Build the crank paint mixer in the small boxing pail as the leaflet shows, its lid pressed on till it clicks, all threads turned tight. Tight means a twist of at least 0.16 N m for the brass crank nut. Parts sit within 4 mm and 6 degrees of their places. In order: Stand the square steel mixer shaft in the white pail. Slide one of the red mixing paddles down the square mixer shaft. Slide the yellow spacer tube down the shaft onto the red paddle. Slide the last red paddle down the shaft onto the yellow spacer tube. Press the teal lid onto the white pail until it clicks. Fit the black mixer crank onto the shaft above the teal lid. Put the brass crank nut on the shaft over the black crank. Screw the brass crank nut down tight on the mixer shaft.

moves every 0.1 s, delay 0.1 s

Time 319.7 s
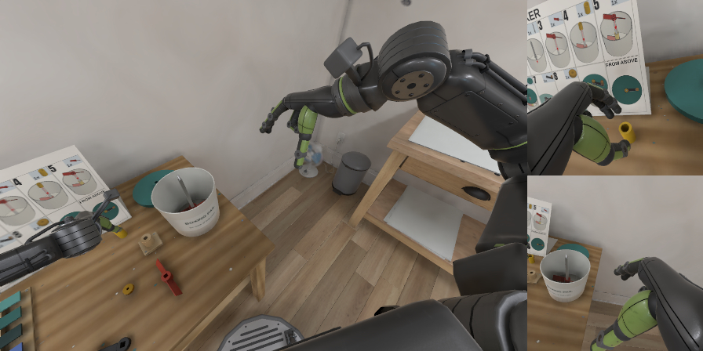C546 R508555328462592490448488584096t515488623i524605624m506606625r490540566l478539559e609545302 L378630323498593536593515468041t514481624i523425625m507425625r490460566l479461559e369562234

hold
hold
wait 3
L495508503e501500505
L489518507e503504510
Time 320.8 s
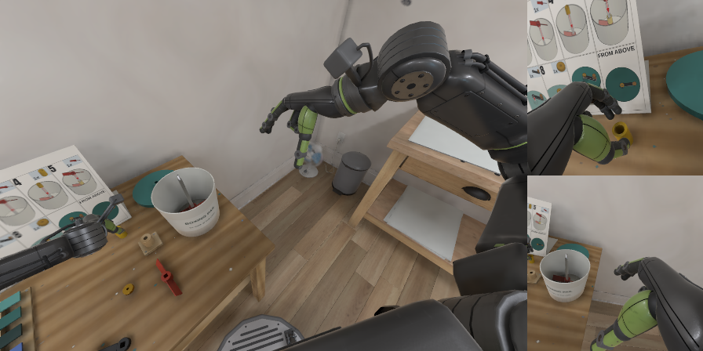C546 R508555328462592490448488584096t515488623i524605624m506606625r490540566l478539559e610545302 L374641326498594535593514467036t515478624i523427625m506427625r490460566l479461559e370565239

L501508498i501500500m500500501
Lm500500501
Li500501500m501500500
Lt500495500i500505500m500507499
Lt500489500i500511500m500506499
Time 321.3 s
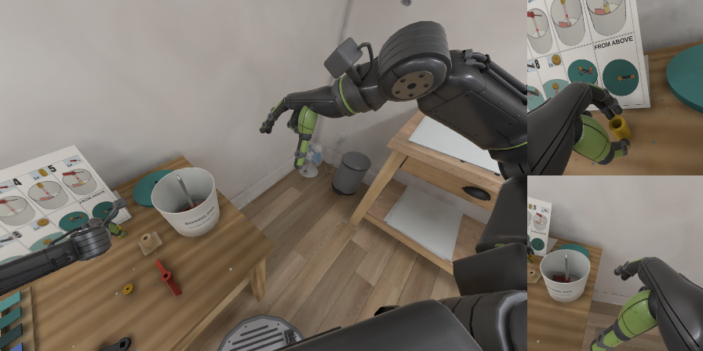C546 R508555327462592490448487584096t515488623i524605624m506606625r490540566l478539559e609545302 L374644326498594535593515467037t515479624i524427625m507427626r490460566l479461560e370567239

Lt500498500i500503500m500502500
Lt500496499i499502499m500503499r500500499l500500499
Lt501490498i499504499m500507499r500500497l501500497
Lt502483496i499508498m499510497
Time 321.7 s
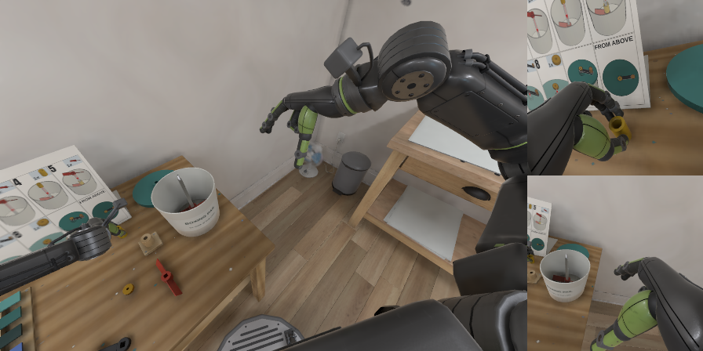C546 R508555328462592490448488584096t515488623i524605624m506606625r490540566l478539559e609545302 L374644326498594535593515467026t515474624i524433625m507432625r490460566l478461560e370567239

Lt500504501i500498501m500499501r500500501l500500501
Lt500499500i499500500m500501500r500500501l500500501
Lt500492498i499504499m500504499r500500499l500500499
Lt501485495i499507498m500507497r500500497
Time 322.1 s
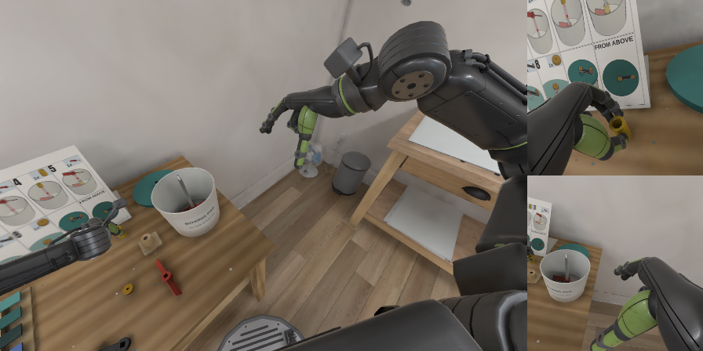C546 R508555328462592490448488584096t515488623i524605624m506606625r490540566l478539559e609545302 L374643326498594535593515467023t515472624i523433625m506434625r490460565l479461559e370567239

L500497500t501486496r500500497l501500497
L500485500t501486496i500508498m500508497r500500497
L500472499r500500497l501499498
L501470499l500499498
